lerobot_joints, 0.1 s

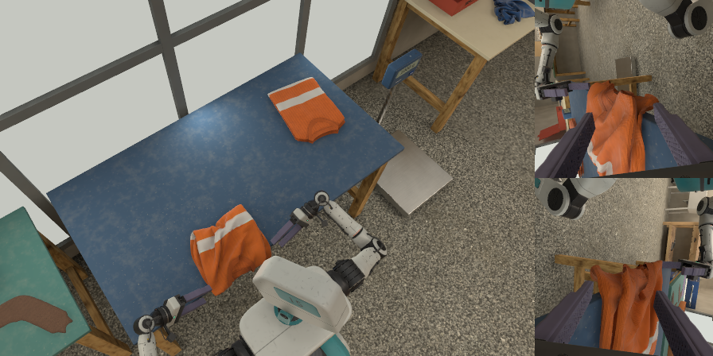R joints 4 47 2 109 -69 91 -155, 352 -189 52, -7 89 -46, 6 46 89, 82. L joints 0 57 -4 113 -62 77 -157, 346 175 53, -3 -89 -45, -8 45 -89, 80. Torso joints 277. Base. Camera -87 248 1684, 38 -31 -87, -59 -80 3
{"right_j1.pos": 3.7, "right_j2.pos": 46.7, "right_j3.pos": 2.1, "right_j4.pos": 108.9, "right_j5.pos": -68.9, "right_j6.pos": 90.7, "right_j7.pos": -154.9, "right_grip.pos": 64, "left_j1.pos": 0.1, "left_j2.pos": 57.3, "left_j3.pos": -4.2, "left_j4.pos": 113.2, "left_j5.pos": -62.0, "left_j6.pos": 76.6, "left_j7.pos": -157.2, "left_grip.pos": 62, "t1.pos": 276.9, "forward.pos": 0.0, "left.pos": 0.0, "turn_left.pos": 0.0}

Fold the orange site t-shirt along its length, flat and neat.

{"right_j1.pos": 5.6, "right_j2.pos": 45.8, "right_j3.pos": -0.1, "right_j4.pos": 109.0, "right_j5.pos": -69.1, "right_j6.pos": 90.6, "right_j7.pos": -153.7, "right_grip.pos": 64, "left_j1.pos": 2.8, "left_j2.pos": 56.5, "left_j3.pos": -6.9, "left_j4.pos": 113.3, "left_j5.pos": -62.5, "left_j6.pos": 76.6, "left_j7.pos": -156.0, "left_grip.pos": 62, "t1.pos": 276.9, "forward.pos": 0.0, "left.pos": 0.0, "turn_left.pos": 0.0}
